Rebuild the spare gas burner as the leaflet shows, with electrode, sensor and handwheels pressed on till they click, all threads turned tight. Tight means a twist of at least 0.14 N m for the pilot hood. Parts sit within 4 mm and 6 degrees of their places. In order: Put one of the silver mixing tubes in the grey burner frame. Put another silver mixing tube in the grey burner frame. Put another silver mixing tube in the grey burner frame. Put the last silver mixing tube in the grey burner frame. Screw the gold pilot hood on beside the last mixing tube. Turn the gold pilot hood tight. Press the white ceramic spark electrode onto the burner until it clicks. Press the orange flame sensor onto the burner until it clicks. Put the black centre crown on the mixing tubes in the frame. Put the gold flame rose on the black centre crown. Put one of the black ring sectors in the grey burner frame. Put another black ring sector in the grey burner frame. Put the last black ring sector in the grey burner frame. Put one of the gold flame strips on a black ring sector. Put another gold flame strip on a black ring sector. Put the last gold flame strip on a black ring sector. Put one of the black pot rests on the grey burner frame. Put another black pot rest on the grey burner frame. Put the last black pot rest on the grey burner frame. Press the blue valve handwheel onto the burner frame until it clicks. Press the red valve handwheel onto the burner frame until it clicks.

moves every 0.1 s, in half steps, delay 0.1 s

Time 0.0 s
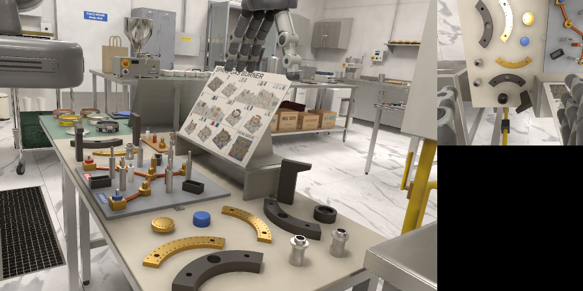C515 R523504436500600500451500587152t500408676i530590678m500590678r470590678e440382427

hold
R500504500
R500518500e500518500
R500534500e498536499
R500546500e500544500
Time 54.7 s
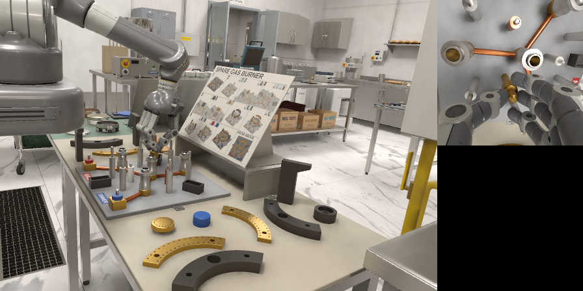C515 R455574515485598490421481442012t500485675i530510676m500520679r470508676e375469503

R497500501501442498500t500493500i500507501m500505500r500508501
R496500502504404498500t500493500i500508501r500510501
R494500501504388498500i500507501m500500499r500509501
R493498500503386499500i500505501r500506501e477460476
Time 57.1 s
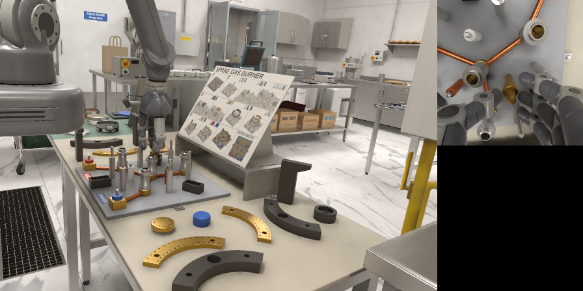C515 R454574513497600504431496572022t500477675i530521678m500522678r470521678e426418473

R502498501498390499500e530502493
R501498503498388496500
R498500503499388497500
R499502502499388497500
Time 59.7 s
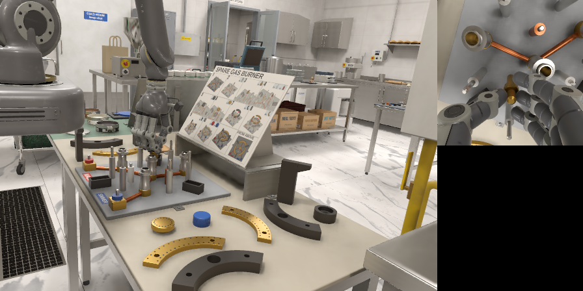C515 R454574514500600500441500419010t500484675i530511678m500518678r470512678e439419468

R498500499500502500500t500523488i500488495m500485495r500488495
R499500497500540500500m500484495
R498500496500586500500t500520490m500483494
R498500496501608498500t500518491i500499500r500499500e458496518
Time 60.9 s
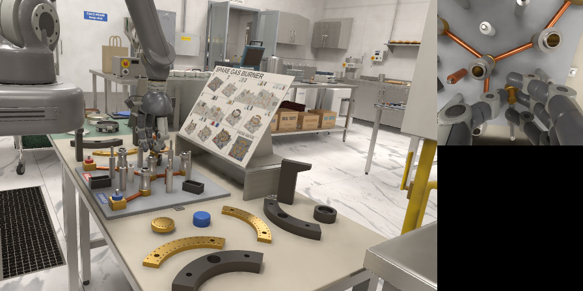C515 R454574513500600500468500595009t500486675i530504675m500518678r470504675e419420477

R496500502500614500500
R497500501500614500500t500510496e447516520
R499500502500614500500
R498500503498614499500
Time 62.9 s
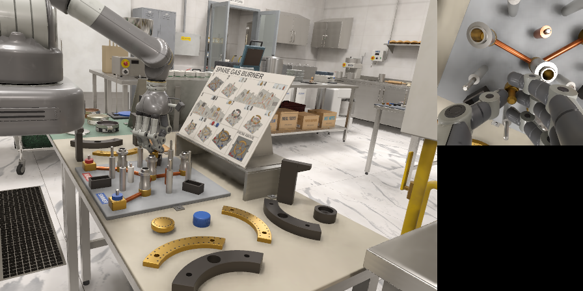C515 R454574514500600500432500426009t500485675i530504675m500518678r470505675e367461496

R499500497500544500500
hold
R498500499500500500500
hold
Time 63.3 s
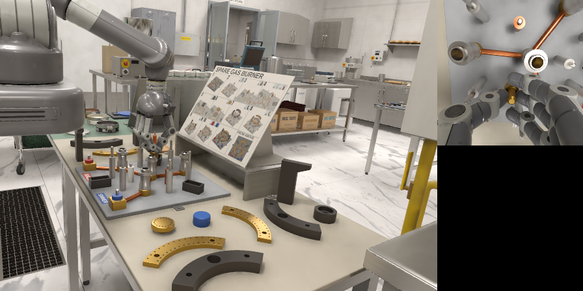C515 R454574514500600500419500441009t500485675i530504675m500518678r470505675e366464497

hold
R498502499t500505498m500493498
Rt500501500m500499500
Rt500499500i500501500m500501500r500501500
R498500499500492500500t500498500i500503500m500503500r500503500
R498500499500456500500t500497500i500505500m500504500r500505500
R498500499500416500500t500494500i500510501m500506500r500510501e519464496
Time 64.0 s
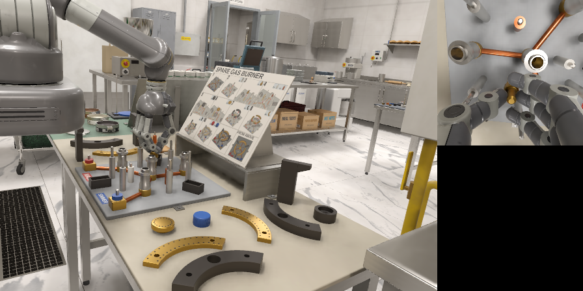C515 R454574514500600500424500435013t500483676i530506675m500519678r470506675e367461496

R500500500500398500500t500492500i500512502m500503500r500512502
R500500500500394500500t500494500i500511502m500500499r500510502
R500498500500392500500t500497500r500507502
R500498500500392500500i500504501m500498500
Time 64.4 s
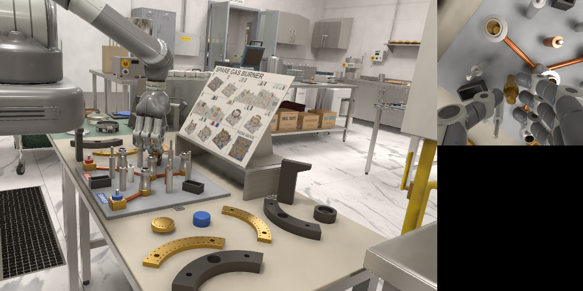C515 R454574514500600500492500400023t500476676i530518677m500523678r470518677e374450494

R498498499500394500500m500499500r500503501e534456488
R498500499500392500500
R498500499500392500500
R500498500500390500500i500501500
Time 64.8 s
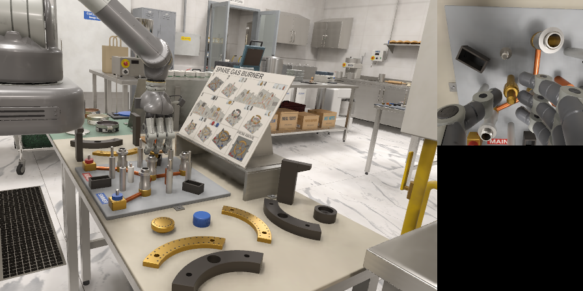C515 R453574514500600500569500428022t500476676i530520678m500522678r470521678e383440491

R501498498500388500500e545458482
R499500497500388500500
R499500497500388500500
R501498498500388500500
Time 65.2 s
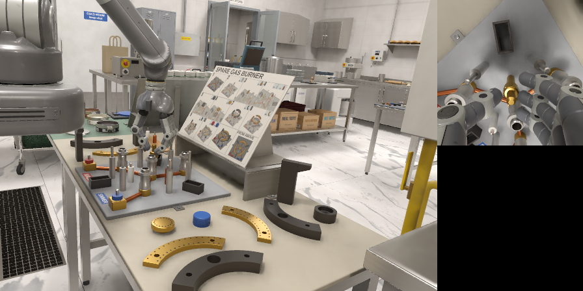C515 R453574513500600500600500506022t500476676i530521678m500522678r470521678e394430487

R503498499500388500500e551470480
R501500498500388500500
R501500498500388500500
R501498498500388500500e548480481
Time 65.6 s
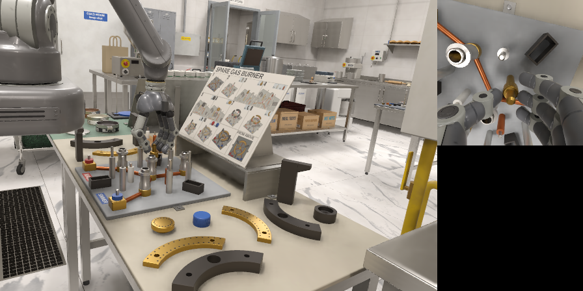C515 R453574513500600500559500581022t500476676i530521678m500522678r470521678e407424482

R501498498500388500500
R500500500500388500500
R502500501497388501500
R502500501497388501500e541492484
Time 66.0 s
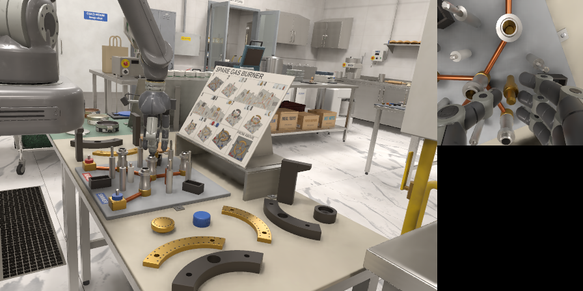C515 R454574513500600500465500594022t500476676i530521677m500522678r470521678e417420478

R497500501500388500500
R500500500500388500500e540492483
R503500499500388500500
R502500501500388500500
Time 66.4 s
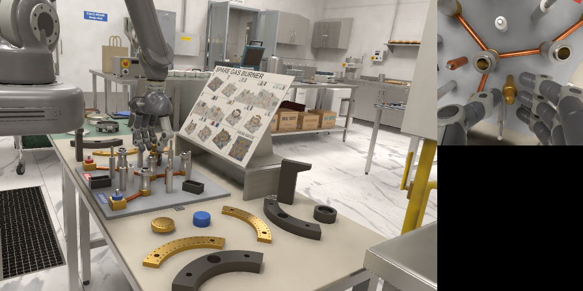C515 R454574513500600500409500542022t500476676i530521678m500522678r470521678e426419474

R500500500500388500500e537498483
R500500500499388502500
R499500502499388502500
R499500502500390500500e534500484
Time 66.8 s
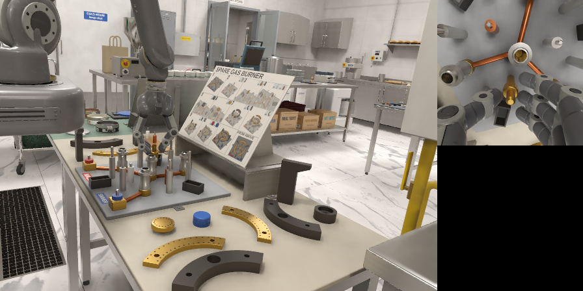C515 R454574514500600500410500457022t500476676i530521678m500522678r470521678e436419470

R500500500500414500500
R500500500500460500500
R500500500
hold
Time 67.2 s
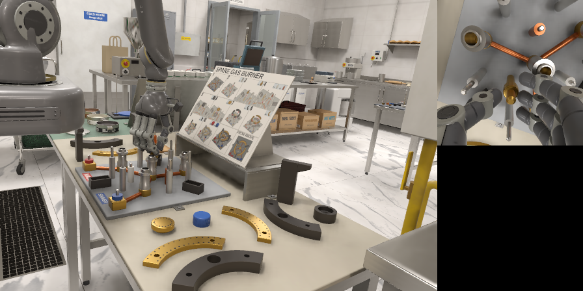C515 R454574514500600500442500418022t500476676i530521678m500522678r470521678e439419468

hold
Rt500505500i500496500m500495500r500495500
hold
Rr500495500
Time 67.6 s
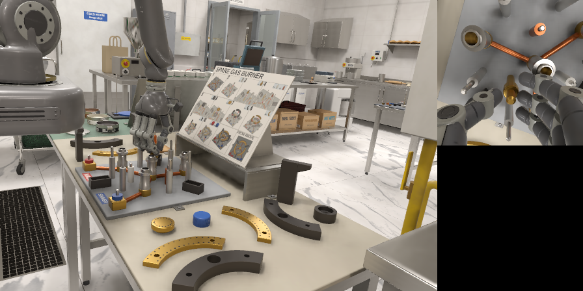C515 R454574514500600500442500419017t500479676i530519678m500519678r470518678e439419468

Rt500505500i500496500m500495500r500495500
Rt500504500i500496500m500500499r500495500
Rt500504500i500496500m500501500
Rt500501500i500501500m500498499r500500499
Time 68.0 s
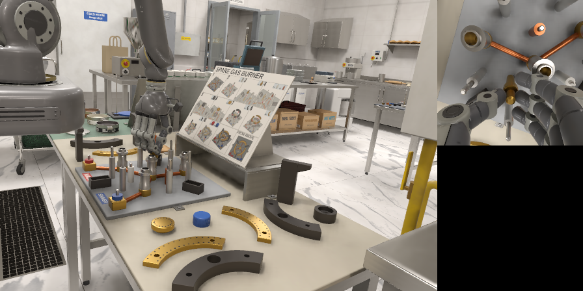C515 R454574514500600500441500419012t500483676i530514678m500518678r470513678e439419468

Rt500510496i500496499m500491498r500496498
Rt500521490i500491496m500485495r500490496
Rt500527485i500486494m500482493r500486494
R500500500500526500500t500524486i500490495r500490495
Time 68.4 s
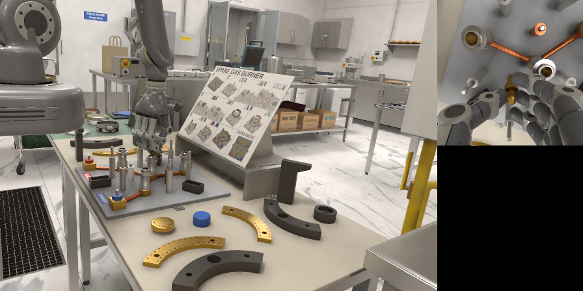C515 R454574514500600500441500419008t500486675i530507674m500518678r470505674e439419468

R499500497500574500500t500522488i500495498m500481493r500495498
R498498496500604500500t500520490e461496516
R498498496501612498500t500519491i500501501r500501501
R498498496501614498500t500518491m500482493r500501501
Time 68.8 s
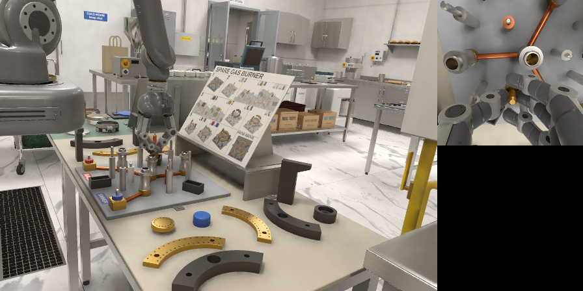C515 R454574514500600500401500486008t500487674i530502673m500518678r470500672e433419471

R497498498501616498500t500517492i500502501m500482494r500502501e456500517
R497498498500614500500t500516492i500502501m500483494r500502501
R496498500500614500500t500515493i500502501r500502501e453504517
R496500500501614498500t500514493i500502501m500484494r500502501
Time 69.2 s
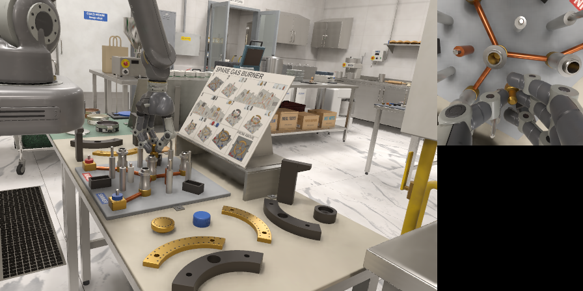C515 R454574513499600500426499568008t500486675i530504674m500518678r470502673e424419475

R494500501499614497500t500514494m500484495
R496500502498614499500i500501501
R496500502500614500500e445514522
R496500502500614500500t500514494m500485495r500501501
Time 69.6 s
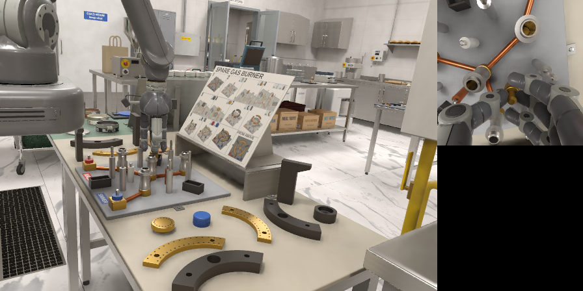C515 R454574513500600500505500600008t500486675i530506675m500518679r470503674e414421479

R498500503500614500500t500513494i500501500
R498500503500614500500t500512495r500501501
R498500503498614499500t500511495i500502501m500487496r500501501e439526525
R501500503498614499500
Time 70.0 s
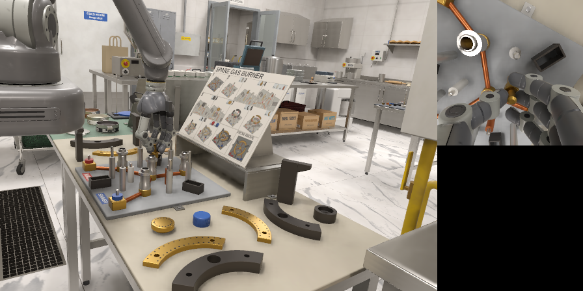C515 R453574513500600500581500559009t500486675i530507675m500518679r470504675e402426484

R501500503500612500500t500510496e443532523
R501500503500612500500r500501500
R501500503500614500500t500509496i500501500m500488496
R502500501500612500500r500502500
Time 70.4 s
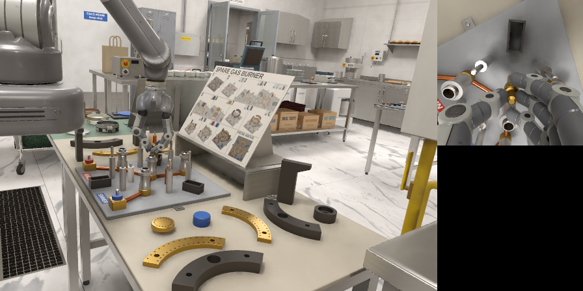C515 R453574514500600500599500486009t500485675i530507676m500517679r470505675e390433489

R502500501500612500500t500508496i500502500m500489496e445548519
R502500501500610500500
R502500501500608500500t500510496i500500501
R503500499500608500500t500512495i500498500m500487496r500498500
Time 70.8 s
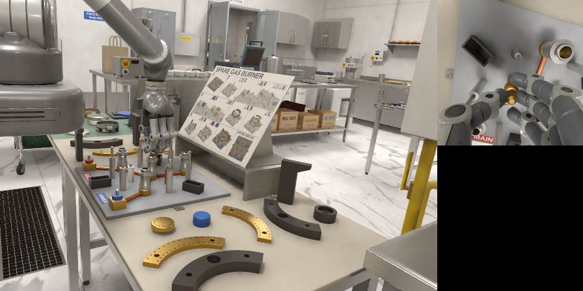C515 R453574514500600500554500416009t500485675i530509676m500517679r470507676e379444493

R501500498500608500500t500514494i500497499m500486495r500497499e457552515
R501500498500608500500t500513494
R501502498500606500500t500512495r500499500
R501500498500606500500t500510496i500501501r500501501
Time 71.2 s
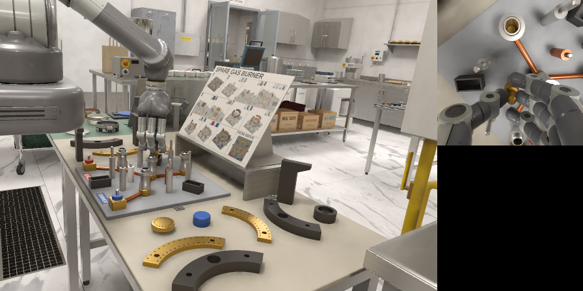C515 R454574514500600500473500404008t500486675i530507675m500517679r470504675e371455495

R501500498500606500500m500487496
R499502497500596500500e472552506
R498500499500558500500t500509497m500488496r500501500
R498500499500518500500t500508497i500501500m500489496
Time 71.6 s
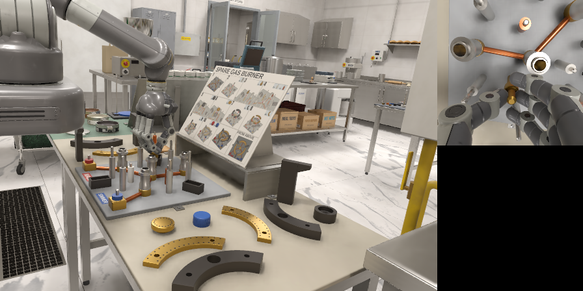C515 R454574514500600500420500441009t500485676i530508676m500517679r470505676e365465497

Rt500508497m500490496r500502500
Rt500507498i500502501m500490497r500502501
Rt500505498i500501500m500493497
R500502500t500502499m500498499r500499500
Rt500499500m500501500r500499500
Rt500498500i500502500m500502500r500501499
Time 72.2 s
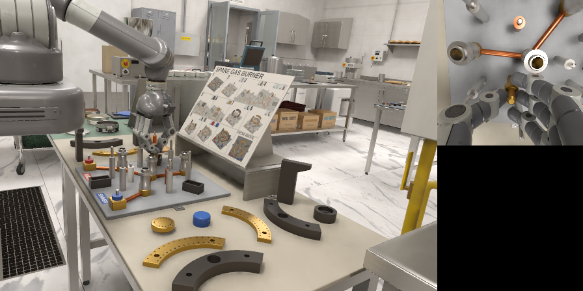C515 R454574514500600500419500441011t500484676i530509676m500518679r470507676e366465497

R498500499500492500500t500497500i500503500m500503500r500503500
R498500499500456500500t500496500i500505500m500504500r500505500
R500500500500416500500t500493499i500509501m500504499r500511501
R500498500500398500500i500509501m500502499r500511501
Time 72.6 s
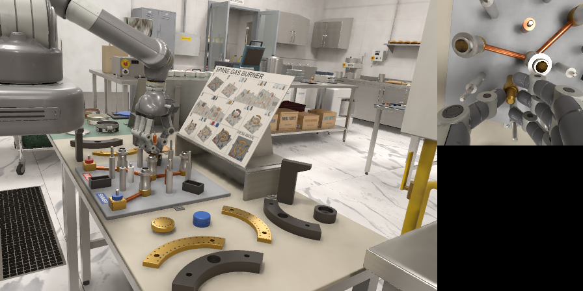C515 R454575514500600500453500412020t500479676i530516677m500522678r470514676e368460496

R500498500500394500500t500496500i500507502r500509502e529452492
R498500499500394500500m500499500r500505501
R500500500500394500500r500503501
R500498500500392500500i500501500
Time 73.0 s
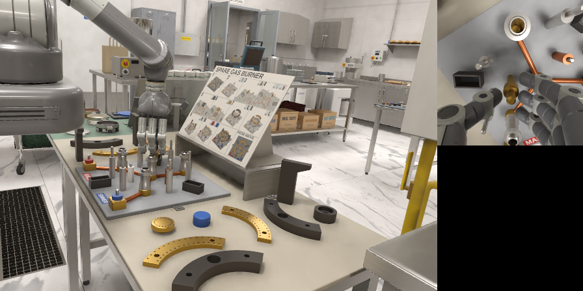C515 R454575514500600500533500406023t500476676i530521678m500522678r470521678e376448494

R498498499500394500500e538454486
R498498499500392500500
R498500499500390500500
R501500498500388500500e547458483
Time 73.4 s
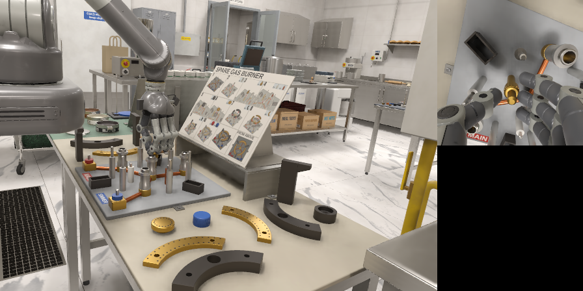C515 R453575514500600500588500453022t500476676i530521678m500521678r470521678e385437491

R501498498500388500500
R499498497500388500500
R499500497500388500500
R503500499500388500500e549472484
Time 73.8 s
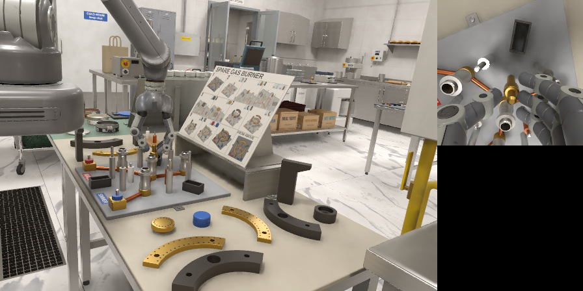C515 R453575513500600500592500538022t500476676i530521678m500521678r470521678e397428486

R503500499499388502500
R500498500497388501500
R501498498500388500500
R501500498500388500500
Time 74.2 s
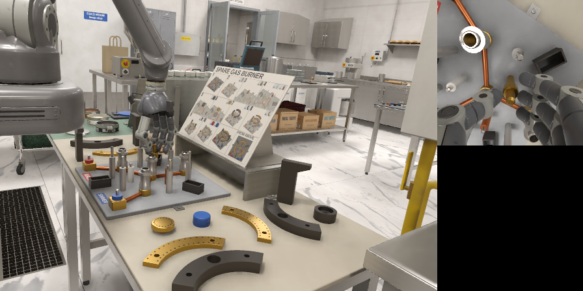C515 R453575513500600500529500596022t500476676i530521678m500521678r470520678e409423482

R503500499500388500500e545486482
R502500501500388500500
R500500500500388500500
R498500499499388502500
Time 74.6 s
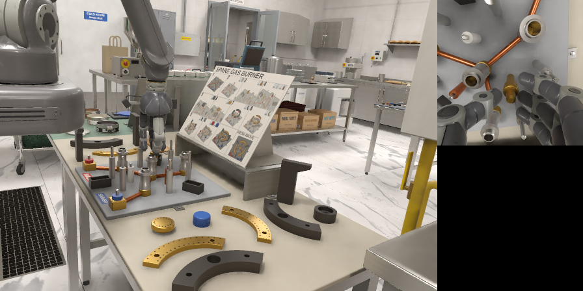C515 R454575513500600500445500583022t500476676i530521678m500521678r470521678e420420477

R500500500500388500500e539494484
R502500501500388500500
R500500500500388500500
R502500501500390500500
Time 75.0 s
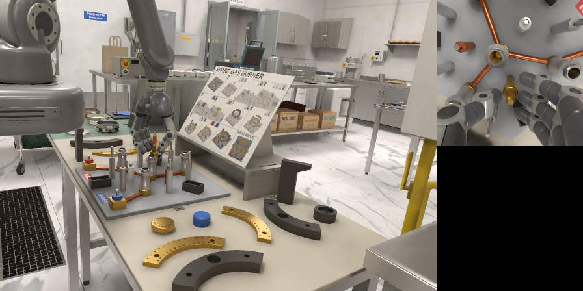C515 R454575514500600500401500510022t500476676i530521678m500521678r470521678e429419473

R500500500500390500500e533500486
R497500501500388500500
R497500501500388500500
R502500501500414500500
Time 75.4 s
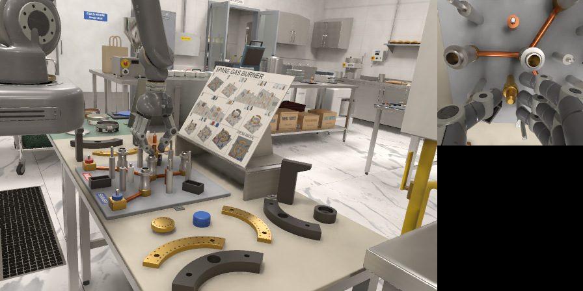C515 R454575514500600500434500425022t500476676i530521678m500521678r470521678e437419469

R502500501500460500500
hold
hold
hold
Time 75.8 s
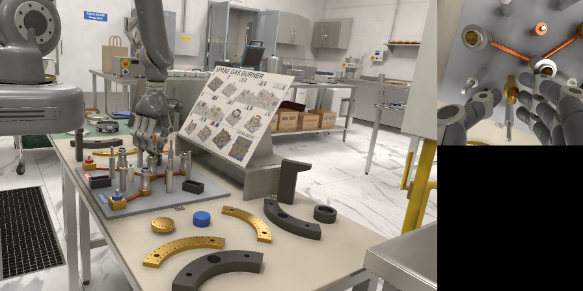C515 R454575514500600500442500419022t500476676i530521678m500521678r470521678e439419468

Rt500505500i500496500m500495500r500495500
hold
Rt500505500i500496500m500495500r500495500
Rt500505500i500496500m500499500r500495500
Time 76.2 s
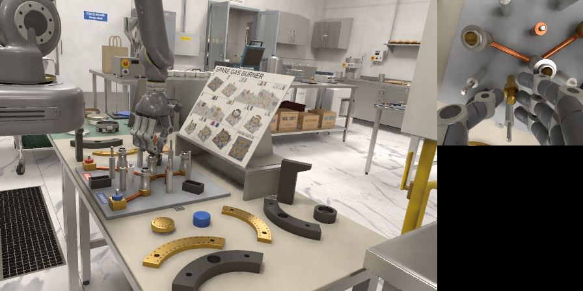C515 R454575514500600500441500419015t500480676i530518678m500518679r470517678e439419468

Rt500505500i500496500r500495500
Rt500505500i500496500
Rt500505498i500498499m500495498r500498499
Rt500515493i500494497m500489496r500493497
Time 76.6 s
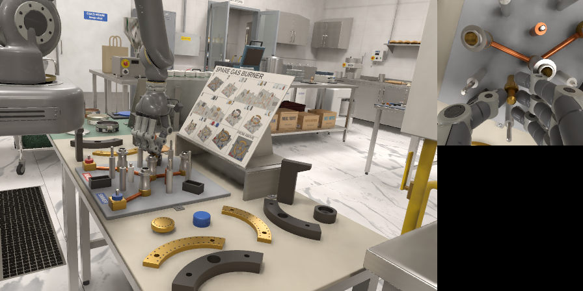C515 R454575514500600500441500419011t500484676i530514678m500518679r470512678e439419468

Rt500524487i500489495m500483494r500489495
Rt500521489i500491496m500485494
R499498497500526500500t500520490i500493498m500483494r500493497
R498498496500572500500t500519491i500498500r500498499e471498512
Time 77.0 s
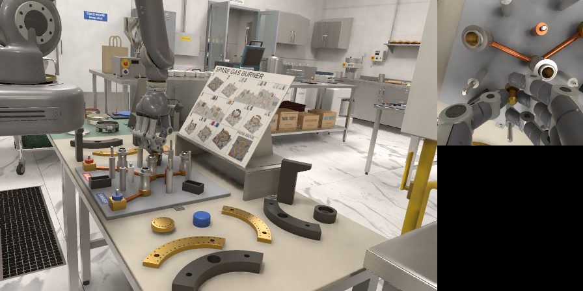C515 R454575514500600500435500424008t500487675i530504673m500518678r470502673e439419469

R498498496500604500500t500518491
R498498496500614500500t500516492i500501501m500484495r500501501
R498498496500616500500t500515493i500502501r500502501e455500518
R497498498501614498500t500514494m500485495
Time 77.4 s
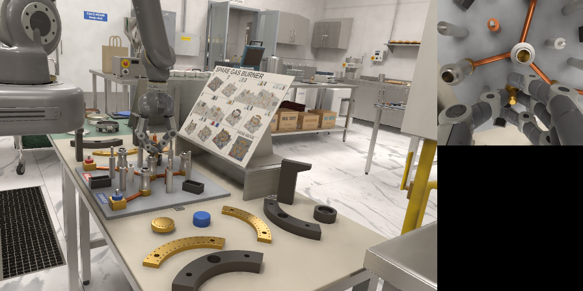C515 R455575514499600500400499497008t500487675i530504674m500518679r470502674e430419473

R496500500499614497500t500513494i500502501r500502501
R496500500500616500500t500512495i500502501m500486496r500502501
R496500500500616500500t500511495i500502501m500487496r500502501
R496500500500614500500m500488496r500502501e448508521
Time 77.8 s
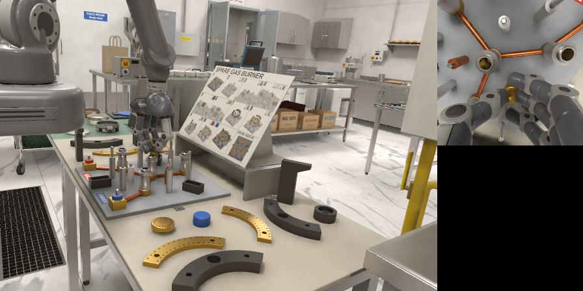C515 R454575513499600500434500575008t500486675i530506675m500518679r470504675e422420476

R496500502498614499500t500510496i500502501r500502501
R496500502498614499500
R496500502501614498500t500509496
R498500503501614498500i500501500m500489497e445518519
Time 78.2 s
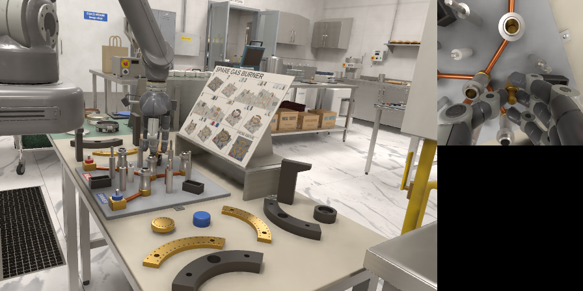C515 R454575513500600500517500599009t500486675i530508676m500518679r470506675e411422481

R498500503500612500500r500501501
R498500503500612500500t500509496i500501500m500490497
R501500503500614500500e442530524
R501500503500614500500
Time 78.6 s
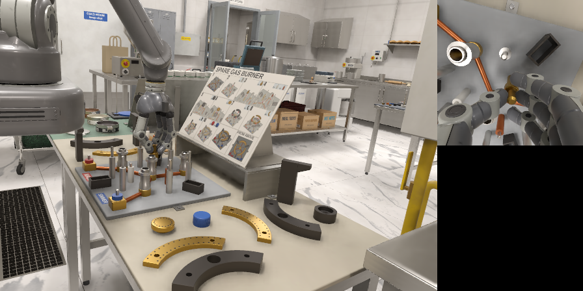C515 R453575513500600500587500550009t500485676i530509676m500517679r470507676e399428486

R501500503500612500500t500508497r500501500
R501500503500612500500e444540521
R502500501500612500500
R502500501500612500500
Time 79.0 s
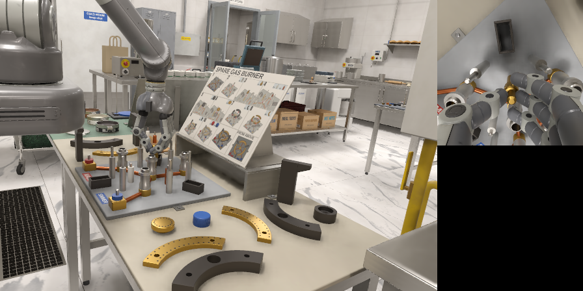C515 R453575514500600500594500465009t500485676i530509676m500517679r470508676e387436490

R502500501500612500500e450550518
R502500501500610500500
R502500501500608500500
R503500499500608500500
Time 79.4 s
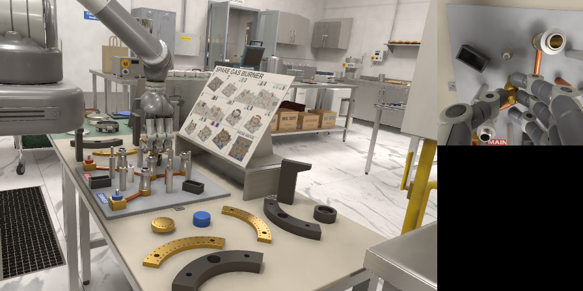C515 R453575514500600500535500406009t500485676i530509676m500518679r470508676e377447494

R501500498500606500500e462552511
R501500498500606500500
R501500498500606500500r500499500
R501500498500606500500
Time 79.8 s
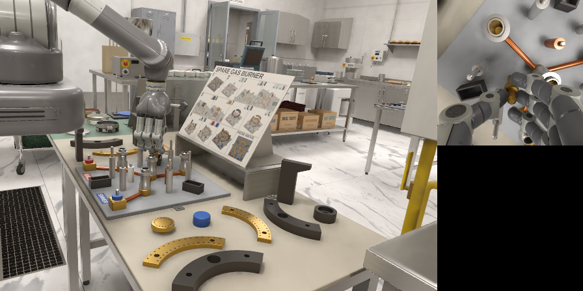C515 R454575514500600500454500411009t500485676i530509676m500517679r470508676e369458496

R502502497500596500500
R502502497500558500500e485532505
hold
hold
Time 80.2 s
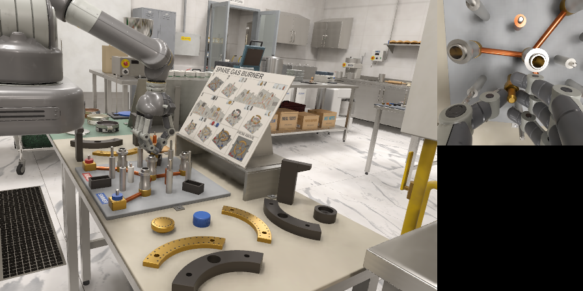C515 R454575514500600500419500441009t500485676i530509676m500517679r470507676e365465497

Rt500507497r500501500
Rt500505498m500493498
Rt500502499m500497499r500501500
Rt500499500i500501500m500501500
Rt500498500i500503500m500502500r500502500
R499498497500500500500t500497500i500504500m500503500r500503500
R499488497t500496500i500505500m500504500r500505500
R498474499t500493499i500508501m500504499r500510501
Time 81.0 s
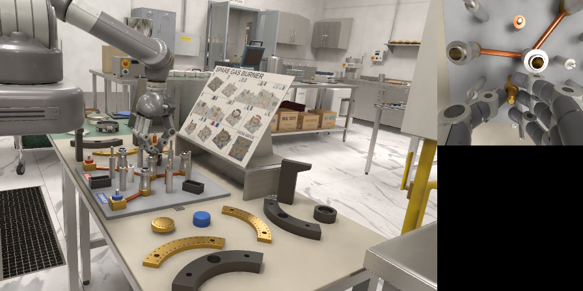C515 R454574514500600500419500441016t500482676i530512676m500521679r470510676e365464497

R498454499t500494500i500508502m500502500r500510502
R499442497t500496500m500500499
R501452498i500504501r500505501
R500468500
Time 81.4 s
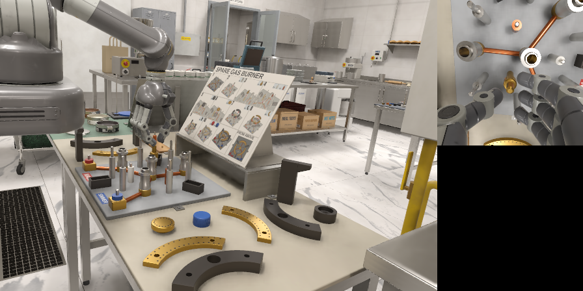C515 R454564513500600500419500441022t500477676i530519678m500522678r470519678e364457493

R499484502
hold
hold
R501500498
